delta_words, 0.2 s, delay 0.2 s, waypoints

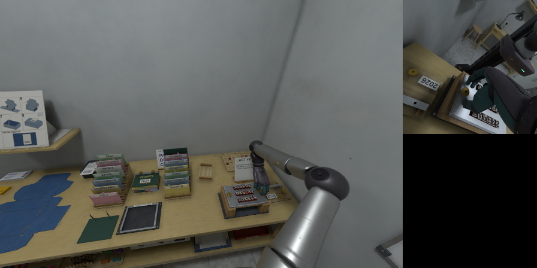R 331 667 474, 0 100 1, 10 1 -99, 35, tips 14 22 124, 24 72 125, 6 72 125, -10 40 66, -21 39 60. Base. Camera 785, 0 54 84, 100 0 0

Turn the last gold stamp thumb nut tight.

R left 1 up 1 near 2 tipnear 1 ccw 61 close 1t500501500i500500500m500501500r500501499l500500500 B500500500
